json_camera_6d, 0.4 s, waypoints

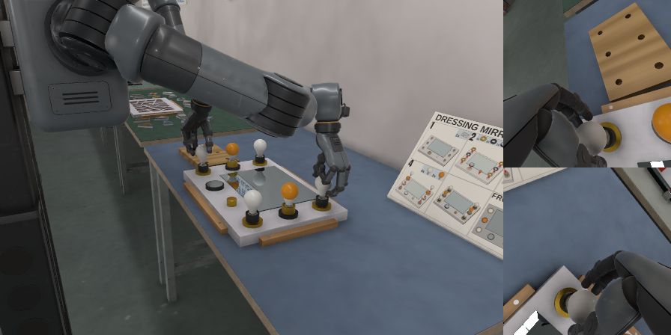R 194 38 1015, -29 74 61, 47 66 -58, 53, tips 17 12 123, 27 82 125, 6 82 125, -13 40 67. L -162 -57 1241, 19 98 11, 72 -6 -69, 53, tips 17 -12 124, 27 -81 125, 6 -82 124, -13 -40 66. Base. Camera 507, 1 -93 -36
{"right": {"position": [0.194, 0.038, 1.015], "rotation": [0.831, -0.118, 0.544, 0.474, 0.662, -0.581], "gripper": 0.053, "thumb": [0.017, 0.012, 0.123], "index": [0.027, 0.082, 0.125], "middle": [0.006, 0.082, 0.125], "ring": [-0.013, 0.040, 0.067]}, "left": {"position": [-0.162, -0.057, 1.241], "rotation": [0.665, -0.210, 0.717, 0.723, -0.060, -0.688], "gripper": 0.053, "thumb": [0.017, -0.012, 0.124], "index": [0.027, -0.081, 0.125], "middle": [0.006, -0.082, 0.124], "ring": [-0.013, -0.040, 0.066]}, "base": [0.000, 0.000, 0.000]}

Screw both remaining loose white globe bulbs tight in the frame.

{"right": {"position": [0.194, 0.039, 1.015], "rotation": [0.765, -0.150, 0.626, 0.557, 0.641, -0.527], "gripper": 0.054, "thumb": [0.017, 0.011, 0.123], "index": [0.027, 0.082, 0.125], "middle": [0.006, 0.082, 0.125], "ring": [-0.013, 0.040, 0.067]}, "left": {"position": [-0.162, -0.057, 1.241], "rotation": [0.662, -0.210, 0.719, 0.726, -0.058, -0.686], "gripper": 0.053, "thumb": [0.017, -0.012, 0.124], "index": [0.027, -0.081, 0.125], "middle": [0.006, -0.082, 0.125], "ring": [-0.013, -0.040, 0.066]}, "base": [0.000, 0.000, 0.000]}
